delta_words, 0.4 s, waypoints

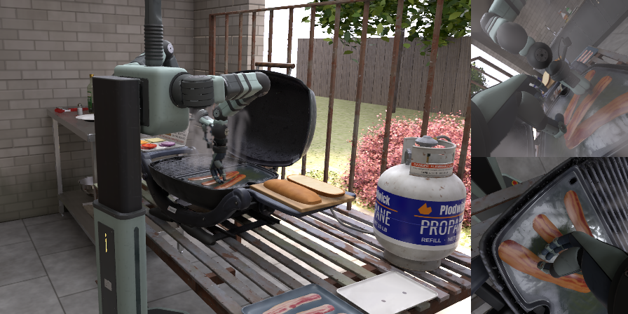R -42 523 1753, 43 79 -44, -55 61 56, 12, tips 13 27 104, 20 52 105, 5 51 105, -8 34 55. L -92 386 1890, 24 94 -26, -61 35 71, 35, tips 13 -7 93, 13 -72 94, 5 -36 62, -8 -34 55. Base. Camera 772, 1 24 97, 100 -2 0

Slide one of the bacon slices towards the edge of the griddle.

R left 4 up 21 away 10 tipaway 0 close 1t500500500i500501500m500500500r500500500 L right 3 up 8 near 1 tipnear 4 ccw 6 tipleft 5 open 1t500500500i500500500m500500500r500500500 B500500500
